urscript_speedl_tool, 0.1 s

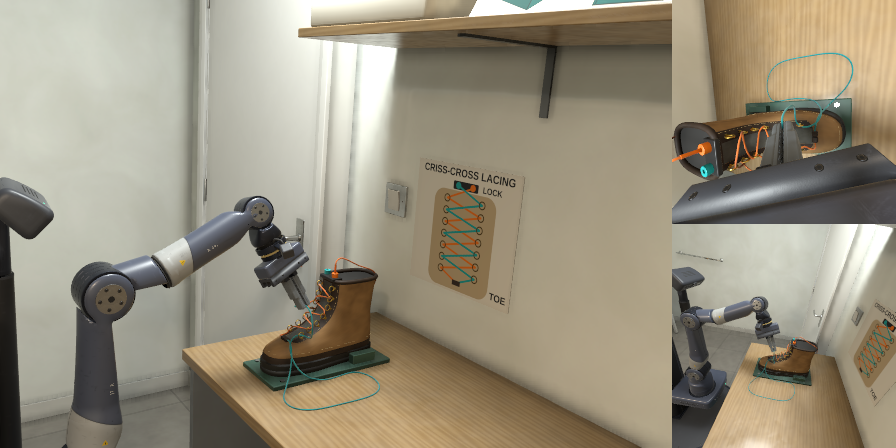R -46 466 1328, 50 87 4, -60 38 -70, 4. Base. Camera 642, 1 21 98, 100 -6 0

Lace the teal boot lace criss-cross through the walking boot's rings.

speedl(in_tool([-0.075, 0.018, 0.078, -0.07, 0.20, 0.89]), a=5)
rq_move(255)
set_base([0.000, 0.000, 0.00])
